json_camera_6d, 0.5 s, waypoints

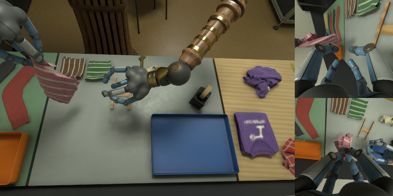R -350 -123 479, 2 42 91, 85 47 -23, 0, tips 0 -7 181, 14 3 182, 3 13 179, -10 1 182. L -151 -37 639, -90 16 40, 31 -41 86, 49, tips 0 34 179, 35 0 179, 0 -34 178, -34 0 179. Base. Camera 800, 7 -37 -93
{"right": {"position": [-0.350, -0.123, 0.479], "rotation": [0.524, -0.777, 0.348, 0.851, 0.470, -0.232], "gripper": 0.000, "thumb": [0.000, -0.007, 0.181], "index": [0.014, 0.003, 0.182], "middle": [0.003, 0.013, 0.179], "ring": [-0.010, 0.001, 0.182]}, "left": {"position": [-0.151, -0.037, 0.639], "rotation": [-0.304, -0.897, -0.319, 0.311, -0.411, 0.857], "gripper": 0.049, "thumb": [0.000, 0.034, 0.179], "index": [0.035, 0.000, 0.179], "middle": [0.000, -0.034, 0.178], "ring": [-0.034, 0.000, 0.179]}, "base": [0.000, 0.000, 0.000]}

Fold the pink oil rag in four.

{"right": {"position": [-0.350, -0.123, 0.479], "rotation": [0.525, -0.777, 0.348, 0.851, 0.471, -0.232], "gripper": 0.000, "thumb": [0.000, 0.023, 0.162], "index": [-0.027, 0.000, 0.152], "middle": [0.000, -0.021, 0.153], "ring": [0.031, 0.000, 0.151]}, "left": {"position": [-0.151, -0.037, 0.639], "rotation": [-0.304, -0.897, -0.320, 0.311, -0.411, 0.857], "gripper": 0.049, "thumb": [0.000, 0.034, 0.178], "index": [0.036, 0.000, 0.178], "middle": [0.000, -0.034, 0.178], "ring": [-0.034, 0.000, 0.179]}, "base": [0.000, 0.000, 0.000]}
